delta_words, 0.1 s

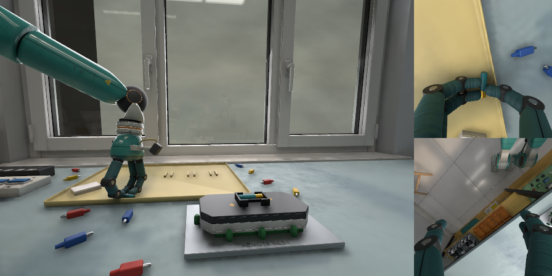R 369 -54 -30, 0 100 0, -83 0 56, 126, tips 0 -75 146, 12 74 147, -12 74 147. L -194 177 370, -4 98 -20, -19 -21 -96, 5, tips 0 12 129, 12 -10 130, -12 -10 131. Base. Head 34 6. Camera 183, 0 10 100, 100 0 0

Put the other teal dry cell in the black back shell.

R right 0 L left 1 away 2 tipaway 0 close 5t500497499i500501499m500502499 B500500500
